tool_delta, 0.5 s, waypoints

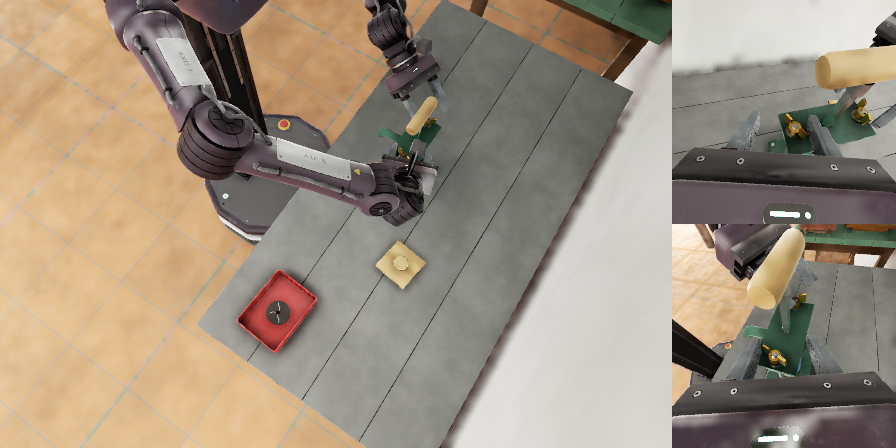R 153 953 514, 20 55 81, 97 0 -24, 60. L 208 956 612, 52 56 -65, -78 0 -62, 60. Base. Camera 1974, -1 94 34, 100 1 0

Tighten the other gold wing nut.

R493484500507499495500 L499516504501500499500 B500500500
